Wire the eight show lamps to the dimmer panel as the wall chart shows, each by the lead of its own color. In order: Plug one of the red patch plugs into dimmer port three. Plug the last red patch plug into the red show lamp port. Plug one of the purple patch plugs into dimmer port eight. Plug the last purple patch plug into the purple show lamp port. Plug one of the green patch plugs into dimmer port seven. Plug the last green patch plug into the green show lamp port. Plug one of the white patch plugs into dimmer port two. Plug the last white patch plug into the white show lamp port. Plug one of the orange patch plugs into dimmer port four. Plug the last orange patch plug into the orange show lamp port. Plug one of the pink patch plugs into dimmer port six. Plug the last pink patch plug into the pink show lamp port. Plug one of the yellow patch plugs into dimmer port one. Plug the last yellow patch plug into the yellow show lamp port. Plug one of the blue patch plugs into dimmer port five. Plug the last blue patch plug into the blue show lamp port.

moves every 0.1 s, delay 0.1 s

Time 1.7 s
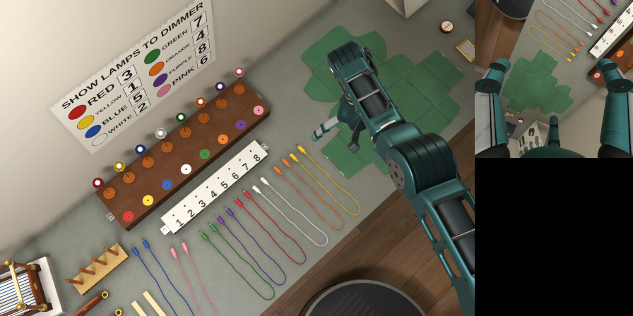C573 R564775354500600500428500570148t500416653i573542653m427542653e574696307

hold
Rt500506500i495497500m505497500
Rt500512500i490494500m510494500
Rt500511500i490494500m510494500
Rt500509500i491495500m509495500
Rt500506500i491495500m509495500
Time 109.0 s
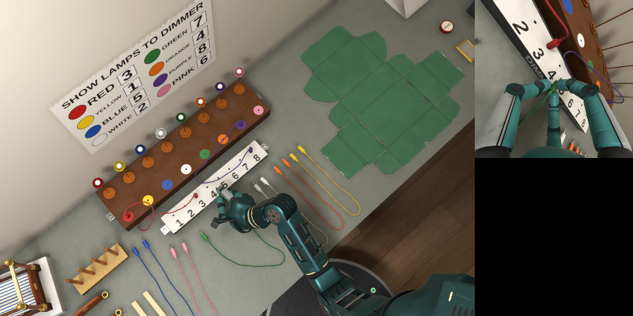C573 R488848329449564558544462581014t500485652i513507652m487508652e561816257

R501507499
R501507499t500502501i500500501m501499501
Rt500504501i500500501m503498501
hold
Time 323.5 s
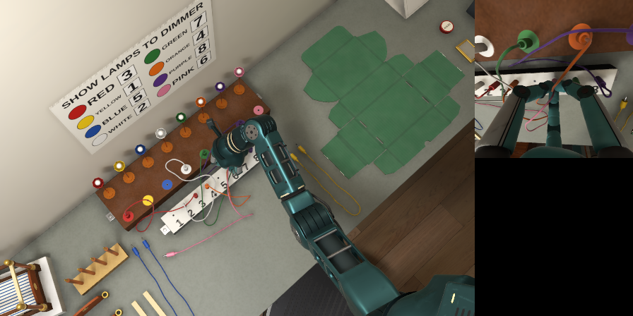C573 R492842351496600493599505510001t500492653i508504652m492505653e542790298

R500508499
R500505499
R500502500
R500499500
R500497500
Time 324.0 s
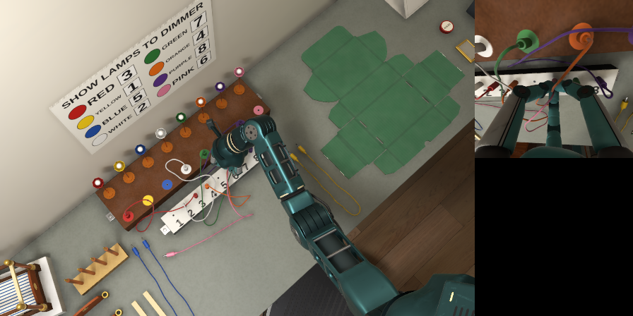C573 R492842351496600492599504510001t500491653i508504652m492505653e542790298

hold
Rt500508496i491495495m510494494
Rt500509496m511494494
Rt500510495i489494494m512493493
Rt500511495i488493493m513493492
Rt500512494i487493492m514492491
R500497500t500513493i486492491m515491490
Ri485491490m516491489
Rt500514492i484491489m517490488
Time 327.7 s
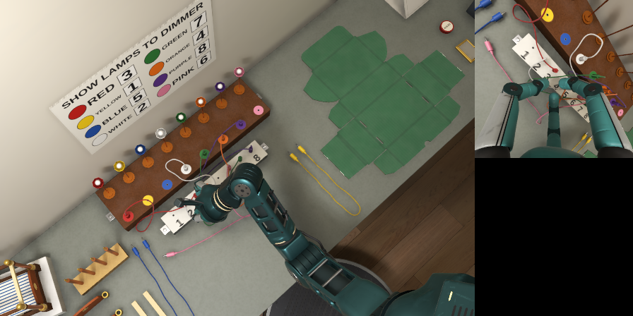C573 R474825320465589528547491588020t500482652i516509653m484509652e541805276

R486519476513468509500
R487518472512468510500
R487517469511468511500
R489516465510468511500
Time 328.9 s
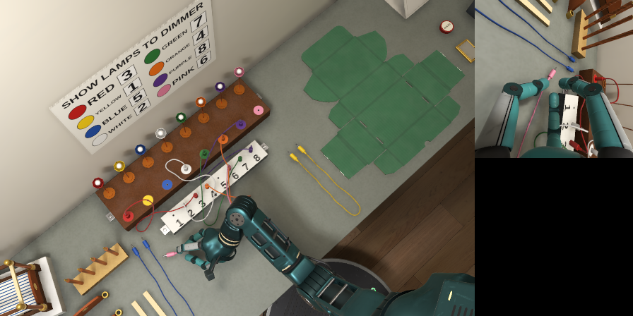C573 R463844290423564494461461584020t500482652i516509653m484509652e548812264

hold
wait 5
R500501501
hold
hold
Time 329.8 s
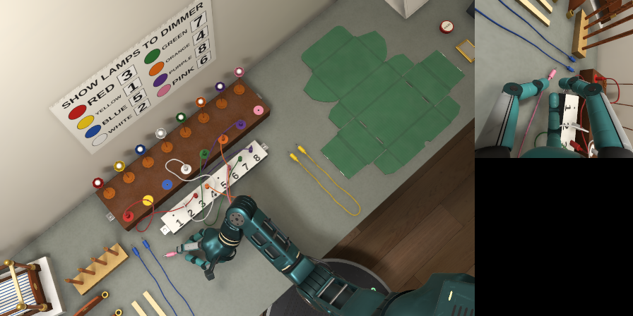C573 R463844290423564494461462584020t500482652i516509653m484509652e548812264

hold
R490504499
R481508498
R476510497
R477510497
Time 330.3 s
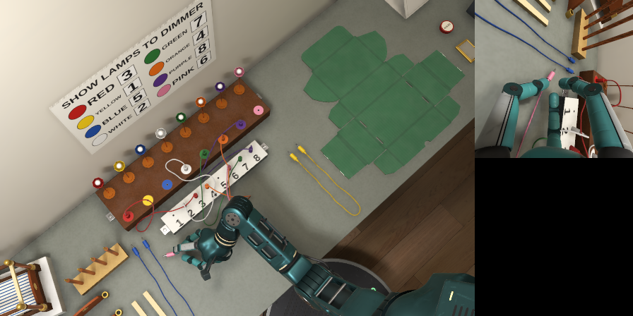C573 R460846290423564494461462584020t500482652i516509653m484509652e546811265

R483510498
R490510500
R496510500500501500500
R499508500
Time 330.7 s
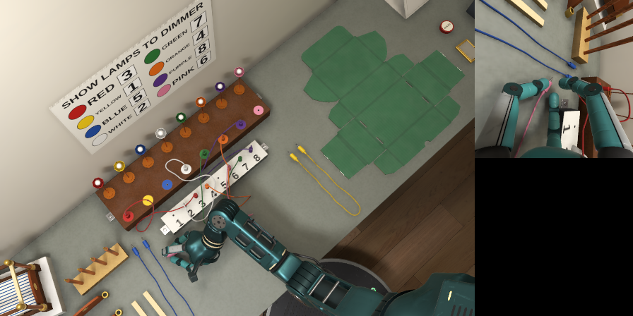C573 R452850289423564494461462584020t500482652i516509653m484509652e541809266

R500506499
R500504500
hold
hold
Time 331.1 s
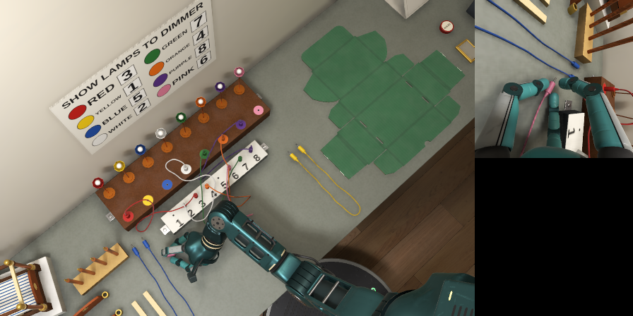C573 R452853289423564494462462584020t500482652i516509653m484509652e541809266

hold
Rt500502501i497498500m502499501
R500502500t500504500i495497500m504498500
Rt500504500
R500501500t500505500i495497500m505497500
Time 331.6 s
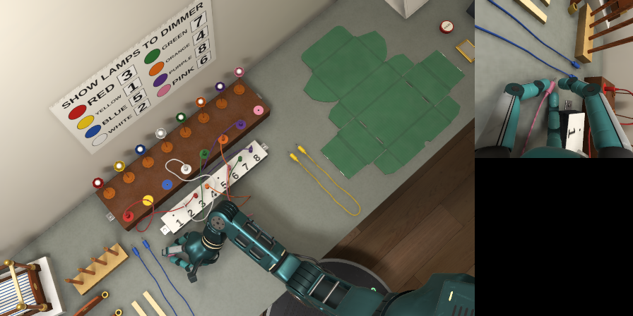C573 R452853289423564494462462584016t500485652i514508653m485509653e541809266

Rt500501500i498499499m502499499
Rt500504498i495497497m506497497
Rt500505496i493496495m508495495
R500501500t500503498i497498498m505497497
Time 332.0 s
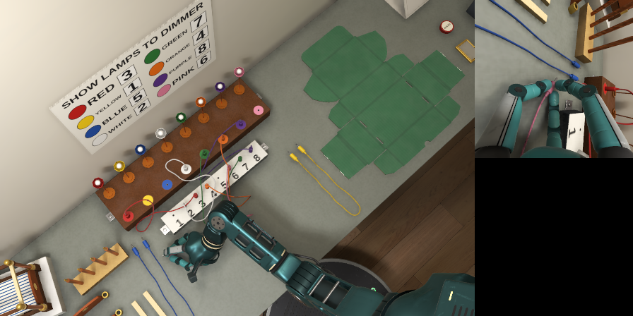C573 R452853289423564494462462584009t500487653i509505652m487507652e541809266

Rt500501499i501501500m503498498
R500497500m502499499
R500494500
R499489500t500503499
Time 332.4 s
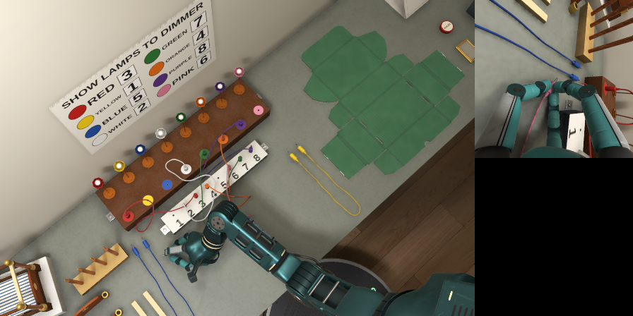C573 R452853289423564494462462584008t500486652i507504650m487507652e541809266

R500483500
R501469503503503502500
R502457508506508504500
R503455515507517503500
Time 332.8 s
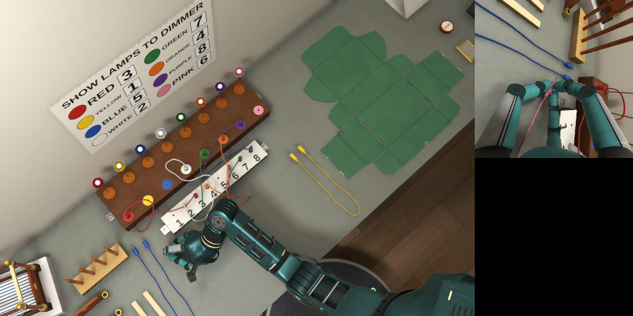C573 R452845290423564496463460584008t500487652i508505650m487507652e541809266

R504462522505525502500i499500500m504498498
R505474525503529502500i499499500
R507485524501531502500t500504498i498499499m505497497
R510496520499531503500t500503498m504497498
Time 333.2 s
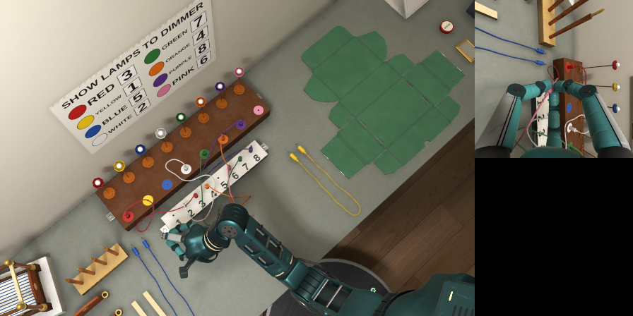C573 R454830298424560525492453588008t500487652i508504650m487507652e545811262

R514504516497531504500t500502499i501500500m503498499
R517518513495529503500m502498499
R517529510493526502500
R512535507494517500500
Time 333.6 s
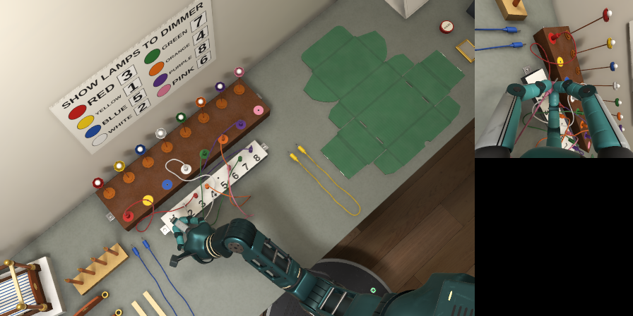C573 R459831307439559553532457585008t500487652i507504650m487507652e550814256

R506532504496508498500
R502524502498502498500
R500515501
R500509500
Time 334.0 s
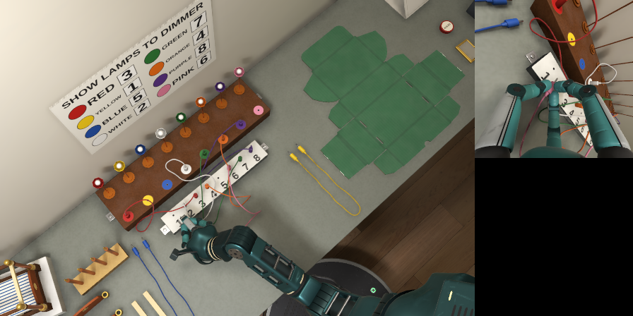C573 R463844309450564558544462581008t500487652i508504650m487507652e553815254

R500507499
R500506500
R500505500
R500505500
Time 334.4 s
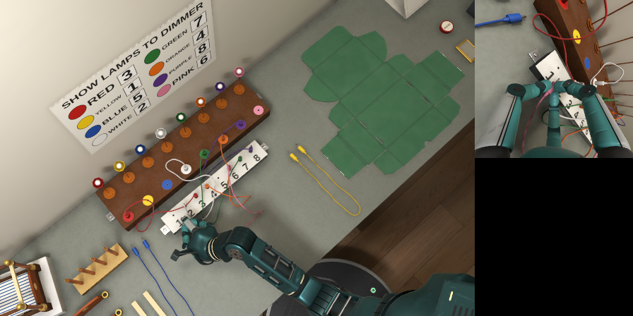C573 R463847309449564558544462581008t500487652i508504650m488507652e554815253

Rt500503499i499499500m504498498
Rt500504499i498499500m505497498
Rt500504498i497498499m506497497
hold
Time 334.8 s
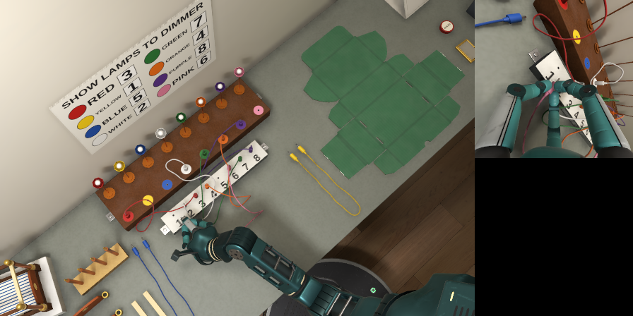C573 R463847309449563558545462581008t500487652i508505650m488507651e554815253

R501505500t500502498i499500499m504498498
R501506499t500498500i504502501m500500501
R502507498t500496501i507504502m497502501
R502509497t500496501i507504503m497502501
